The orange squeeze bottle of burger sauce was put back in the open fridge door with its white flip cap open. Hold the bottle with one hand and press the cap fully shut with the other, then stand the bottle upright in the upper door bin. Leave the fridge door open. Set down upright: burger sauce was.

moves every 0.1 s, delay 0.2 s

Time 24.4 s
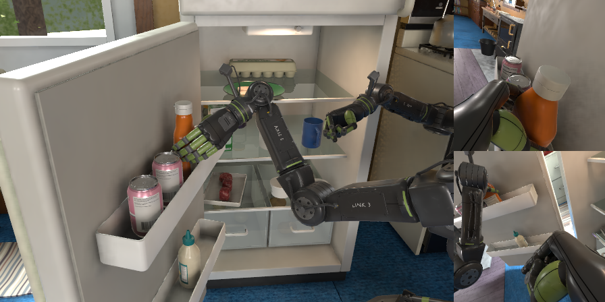C525 R576605492473551419407508536000t521544580i517548625m506543574r490541566l477539560e679610544 L473593455421560514522505597070t518503625i520419625m504416626r487419622l473420609e550620431

hold
R500499499
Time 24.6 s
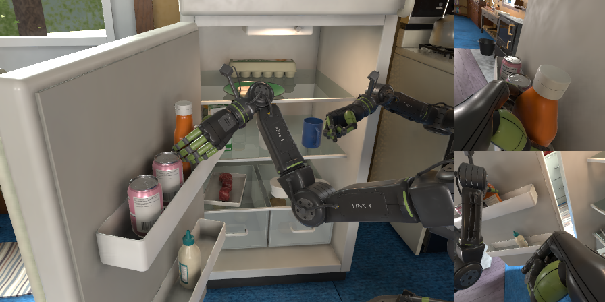C525 R576605492473551419407508536000t521544580i517548625m506543574r490541566l477539560e679610544 L473593455421560514522505597069t518502625i520419625m504416626r487419622l473420609e550620431

L500498499500500500500t495471500i500519497
hold
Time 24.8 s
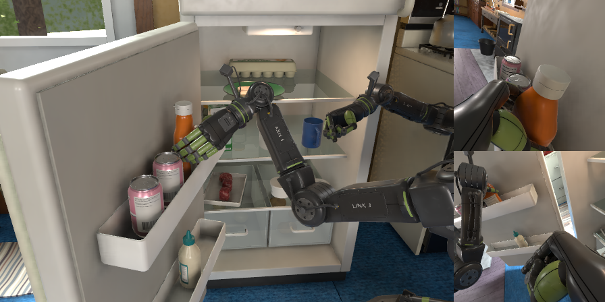C525 R576605492473551419407508536000t521544580i517548625m506543574r490541566l477539560e679610544 L473593455421560514522505597069t518502625i520419625m504416626r487419622l473420609e550620431

hold
L501499499
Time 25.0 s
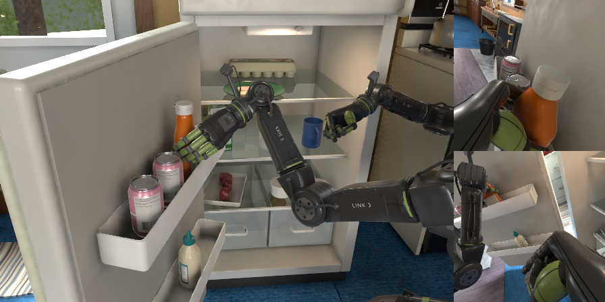C525 R576605492473551419407508536000t521544580i517548625m506543574r490541566l477539560e679610544 L473592455421560515522505597069t516502625i520419625m504417626r487419622l473420609e550620431

hold
L501498499500500500500
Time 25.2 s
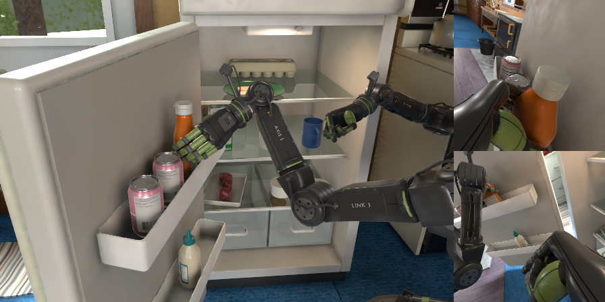C525 R576605492473551419407508536000t521544580i517548625m506543574r490541566l477539560e679610544 L473592455421560515522505597069t516502625i520419625m504417626r487419622l473420609e550620431

Lt496470501i500518498r501506500
hold
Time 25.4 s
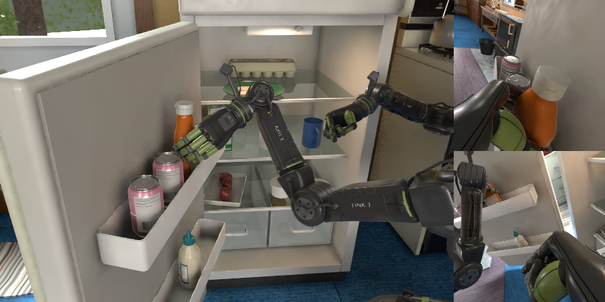C525 R576605492473551419407508536000t521544580i517548625m506543574r490541566l477539560e679610544 L473592455421560515522505598069t516502625i520419625m504417626r487419622l473420609e550620431

hold
L500499499t497477502i500513499m500507499r501505499
Lt499492501i500505500m500502500r500502500
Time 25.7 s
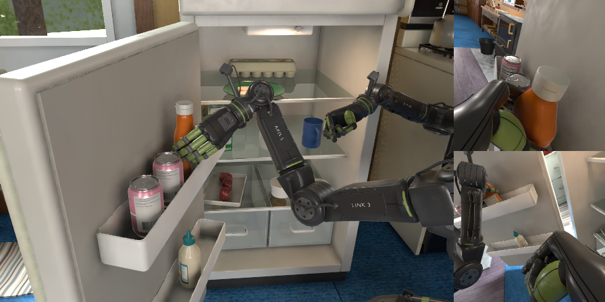C525 R576605492473551419407508536000t521544580i517548625m506543574r490541566l477539560e679610544 L473592455421560515522504598070t515503625i521419626m504417626r487419622l473420609e550620431

Lt500501500i500499500m500499500r500499500l500499500
Lt500503500i500497500m500497500r500497500l500496500
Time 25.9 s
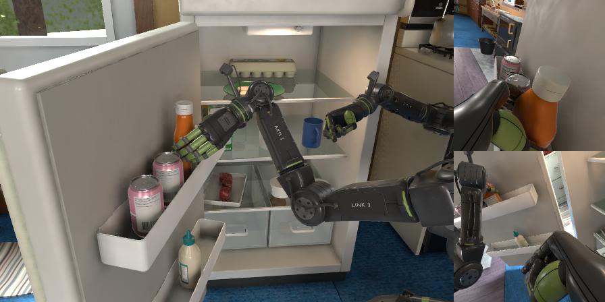C525 R576605492473551419407508536000t521544580i517548625m506543574r490541566l477539560e679610544 L473592455421560515522504598071t515504625i521419626m504416626r487418622l473420609e550619431

Lt500504500i500495500m500495500r500495500
Lt500506499i500475498m500479500r500480500l500478493
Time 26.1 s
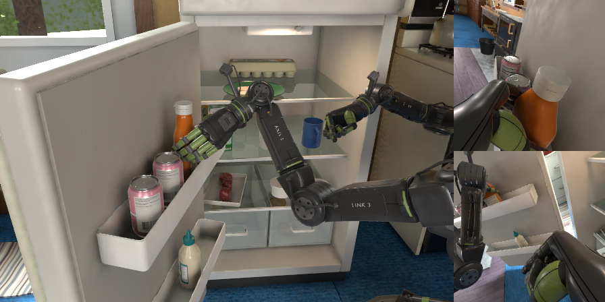C525 R576605492473551419407508536000t521544580i517548625m506543574r490541566l477539560e679610544 L473592455421560515522504598076t515506624i520416626m504414626r487417622l473418609e550620431

Lt500505498i500475496m500479499r500480499
L500500498t500505498i500486497m500486498r500487499l500485494
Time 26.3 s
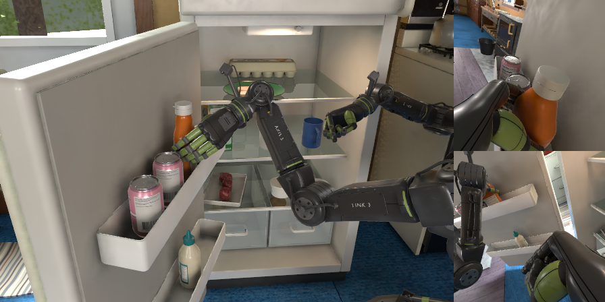C525 R576605492473551419407508536000t521544580i517548625m506543574r490541566l477539560e679610544 L473592455421560515522505597087t515510624i521408626m504407627r487410623l472411608e550620431

Lt500502500m500496499r500493499
L500499499
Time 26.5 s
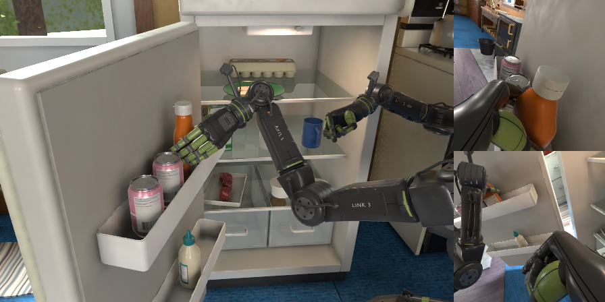C525 R576605492473551419407508536000t521544580i517548625m506543574r490541566l477539560e679610544 L473592455421560515522505597096t515513623i520394624m504394625r487397622l473397603e550620431

Lt500498501i501497499
hold
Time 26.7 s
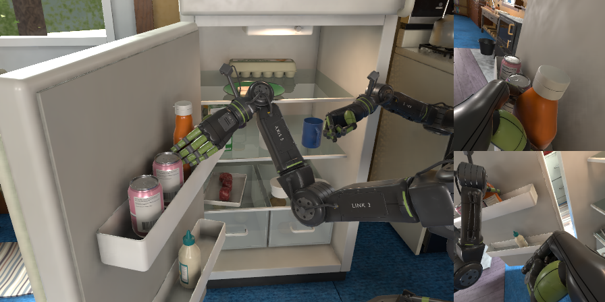C525 R576605492473551419407508536000t521544580i517548625m506543574r490541566l477539560e679610544 L473592455421560515522505597096t515514622i520398625m504394625r487394622l472396602e550620431

L502500499
L508501499
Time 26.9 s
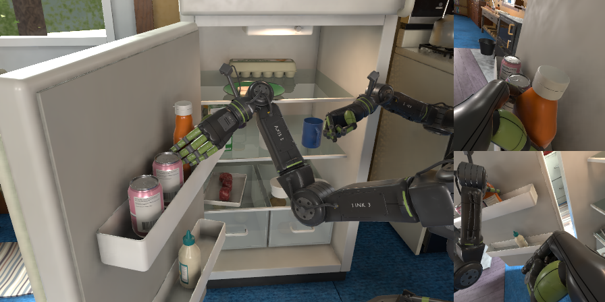C525 R576605492473551419407508536000t521544580i517548625m506543574r490541566l477539560e679610544 L473592455421560515522505597096t515512623i521397625m504393625r487393622l472396602e550620431

L515502498499500499500
L523498497
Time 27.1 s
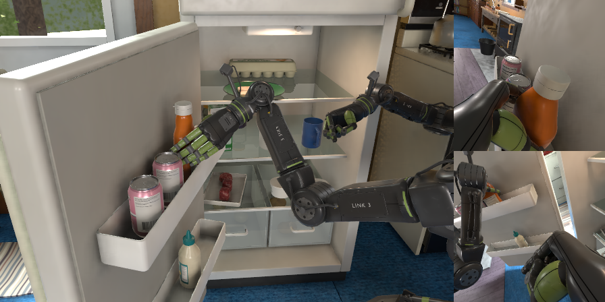C525 R576605492473551419407508536000t521544580i517548625m506543574r490541566l477539560e679610544 L474593455421560515522505597096t515512623i521396625m504393625r487393622l472396602e550620431

L529495496500500501500
L536494500501503503500e509514498
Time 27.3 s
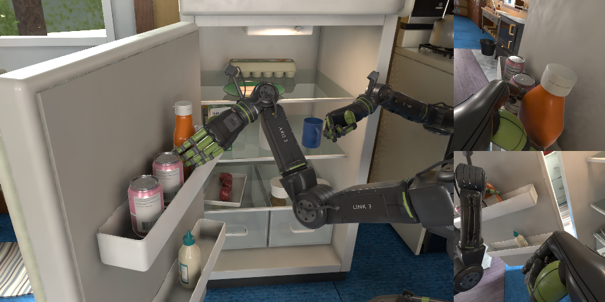C525 R576605492473551419407508536000t521544580i517548625m506543574r490541566l477539560e679610544 L479593455422561514522506597096t515512623i521396625m504393625r487393622l472396602e552622431

L540496505502507505500e510518494
L539499509502509508500e513521493
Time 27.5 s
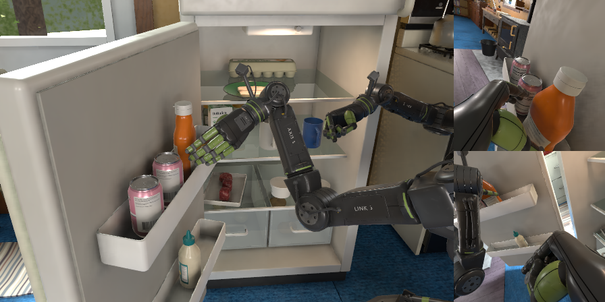C525 R576605492473551419407508536000t521544580i517548625m506543574r490541566l477539560e679610544 L486591455421559516524505597096t515512623i521396625m504393625r487393622l472396602e554625431

L534502510502509508500e512520491
L525503509502508506500e508515492
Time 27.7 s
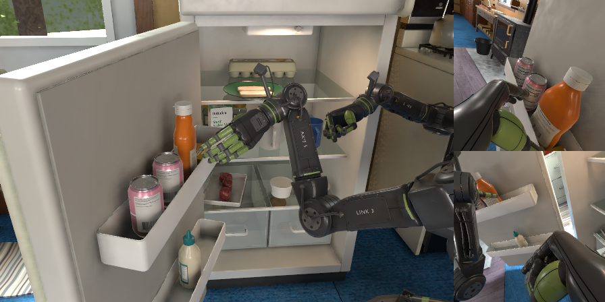C525 R576605492473551419407508536000t521544580i517548625m506543574r490541566l477539560e679610544 L493591456419555521528505596096t515512623i521396625m504393625r487393622l472396602e555627430

L517502506501506504500
L509500502
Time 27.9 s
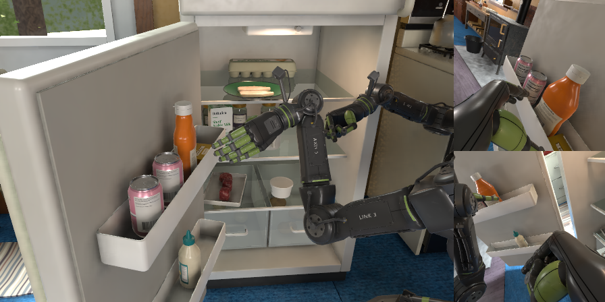C525 R576605492473551419407508536000t521544580i517548625m506543574r490541566l477539560e679610544 L501592459418549528535506593096t515512623i521396625m504393625r487393622l472396602e558633428

L503499500500501501500
L500499499
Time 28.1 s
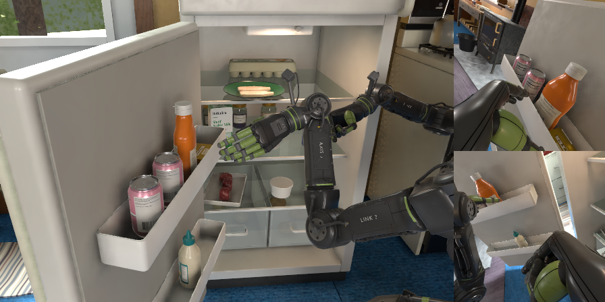C525 R576605492473551418407508536000t521544580i517548625m506543574r490541566l477539560e679610544 L503592460417548530537506593096t515512623i521396625m504393625r487393622l472396602e559634427

hold
hold
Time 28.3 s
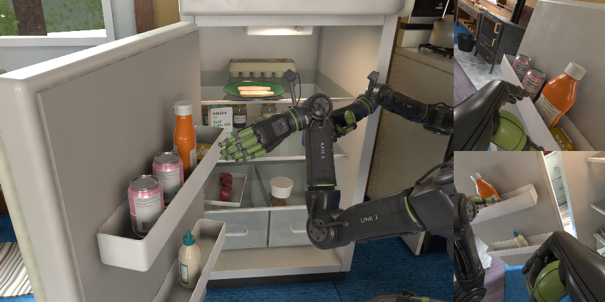C525 R576605492473551419407508536000t521544580i517548625m506543574r490541566l477539560e679610544 L503592460417547530538506592096t515512623i521396625m504393625r487393622l472396602e559635427

hold
hold
L499499498
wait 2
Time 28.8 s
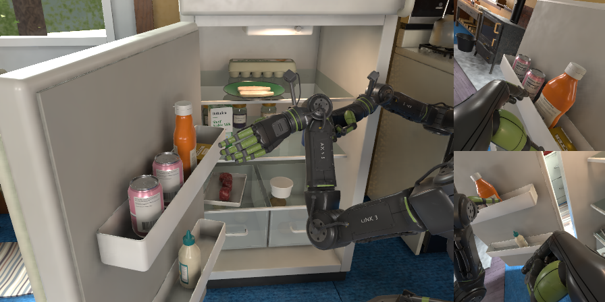C525 R576605492473551419407508536000t521544580i517548625m506543574r490541566l477539560e679610544 L503592460417547530538506592096t515512623i521396625m504393625r487393622l472396602e559635427

hold
hold
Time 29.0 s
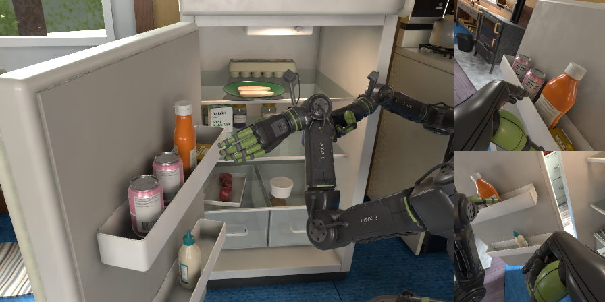C525 R576605492473551419407508536000t521544580i517548625m506543574r490541566l477539560e679610544 L502592460417547530538506592096t515512623i521396625m504393625r487393622l472396602e559635427

hold
hold
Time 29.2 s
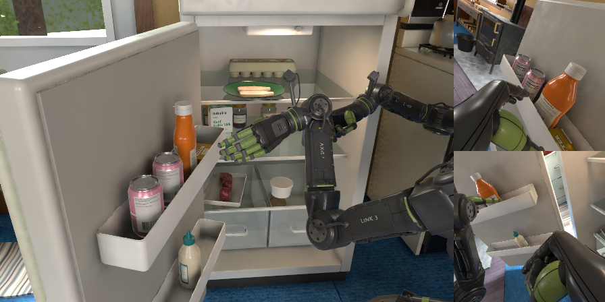C525 R576605492473551419407508536000t521544580i517548625m506543574r490541566l477539560e679610544 L502592460417547530538506592096t515512623i521396625m504393625r487393622l472396602e559635427

hold
hold
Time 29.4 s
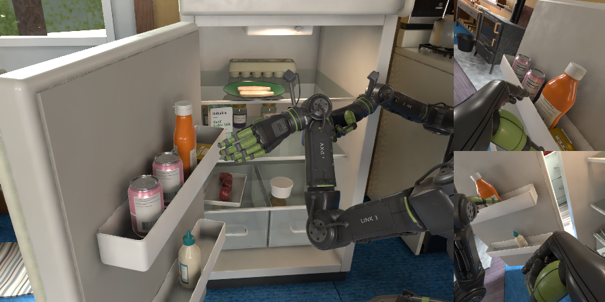C525 R576605492473551419407508536000t521544580i517548625m506543574r490541566l477539560e679610544 L502592460417547530538506592096t515512623i521396625m504393625r487393622l472396602e559635427

hold
hold
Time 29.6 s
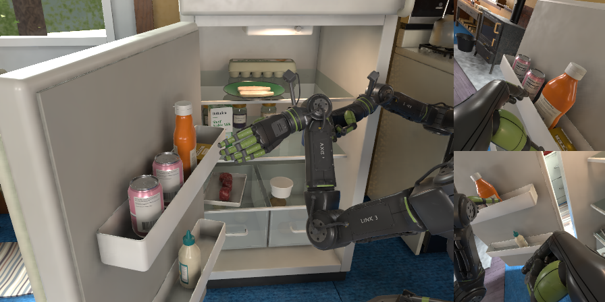C525 R576605492473551419407508536000t521544580i517548625m506543574r490541566l477539560e679610544 L502592460417547530538506592096t515512623i521396625m504393625r487393622l472396602e559635427

done
